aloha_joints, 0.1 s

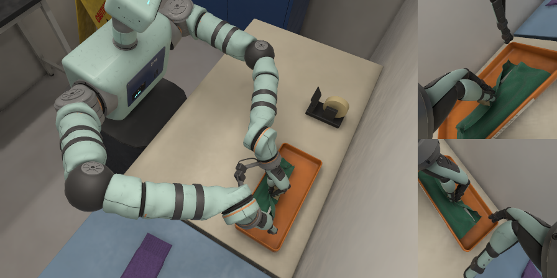R joints 122 63 -113 83 131 -58 41, 623 -203 92, -30 6 -95, 93 24 -28, 81, tips 10 -24 97, 18 94 102, 4 97 104. L joints 102 23 -77 70 82 -80 94, 635 -78 39, -5 -8 -100, -99 10 4, 0, tips 13 -34 106, 18 -45 106, 2 -38 106. Torso joints 149. Base. Camera 654 -457 883, -28 44 -85, 85 52 -1
[1.779, 0.397, -1.335, 1.222, 1.424, -1.397, 1.644, 0.00, 0.013, -0.034, 0.106, 0.018, -0.045, 0.106, 0.002, -0.038, 0.106, 2.125, 1.101, -1.967, 1.455, 2.282, -1.016, 0.708, 1.00, 0.010, -0.024, 0.097, 0.018, 0.094, 0.102, 0.004, 0.097, 0.104, 0.149, 0.000, 0.000, 0.000]

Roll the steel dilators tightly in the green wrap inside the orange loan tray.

[1.769, 0.410, -1.322, 1.224, 1.419, -1.365, 1.604, 0.00, 0.015, -0.060, 0.096, 0.016, -0.028, 0.099, 0.005, -0.031, 0.102, 2.128, 1.147, -1.952, 1.550, 2.265, -0.981, 0.714, 1.00, 0.010, -0.025, 0.096, 0.018, 0.095, 0.102, 0.003, 0.096, 0.104, 0.149, 0.000, 0.000, 0.000]
